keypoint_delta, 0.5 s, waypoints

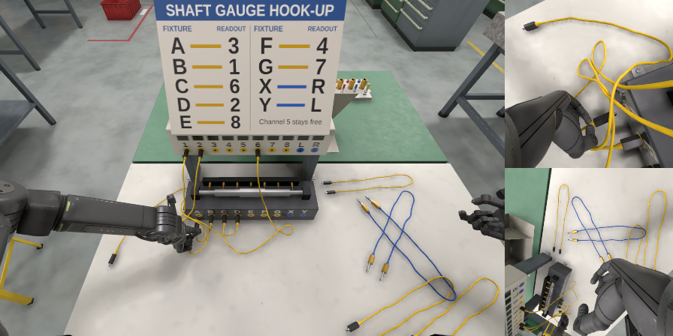R 438 438 231, -92 16 36, 17 99 1, 24, tips 13 14 90, 13 64 91, 5 37 62, -8 34 55, -18 33 50. L -171 717 283, 65 69 32, 67 -72 20, 0, tips 14 -32 91, 16 -45 92, 5 -38 52, -9 -36 47, -18 -35 43. Base. Head 0 53. Camera 752, 0 80 61, 100 0 0

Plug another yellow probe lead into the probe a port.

R500500500499496501501505501t500499501m500500500r500500500l501500499 L502500511500499499500499499t502493497i501506497m500500500r500500500l500500500 B500500500
